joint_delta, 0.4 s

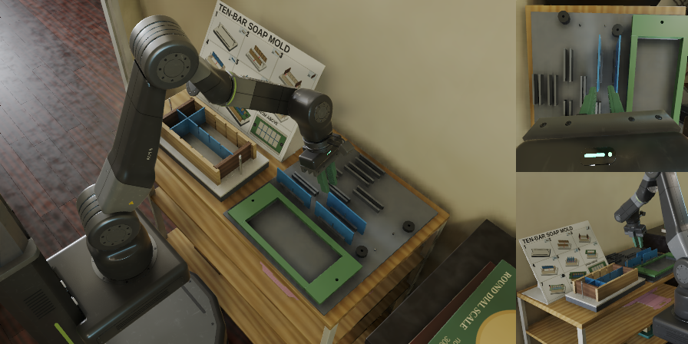R joints 14 33 89 -23 52 -97, 527 -249 831, 4 -33 -94, -99 -12 0, 21. Torso joints 291. Base. Camera -101 -710 1824, 41 47 -78, 75 -66 0

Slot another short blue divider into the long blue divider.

R533554456489502545500
